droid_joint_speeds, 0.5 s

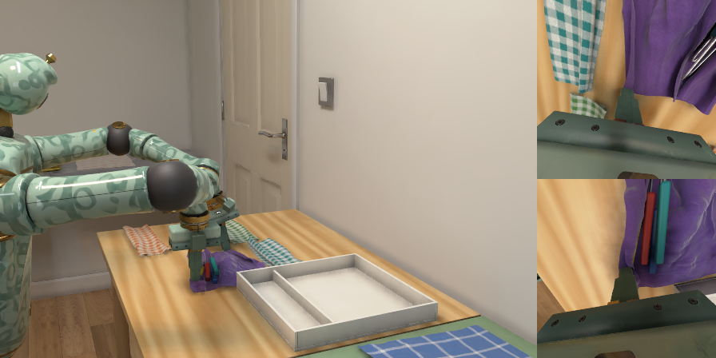R joints 117 29 -108 103 -109 87 -40, 521 -98 26, 0 5 -100, 100 -4 -1, 0. L joints 115 18 -113 77 -112 76 -51, 664 100 15, 26 0 -97, -97 0 -26, 0. Torso joints 169. Base. Camera 190 -1307 521, 39 90 -21, 92 -40 -1

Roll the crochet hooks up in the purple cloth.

[0.00, 0.00, 0.00, 0.02, -0.01, 0.00, 0.04, 0.98, 0.00, 0.00, 0.00, 0.00, 0.00, 0.00, 0.00, 0.99, 0.000, 0.000, 0.000, 0.000]
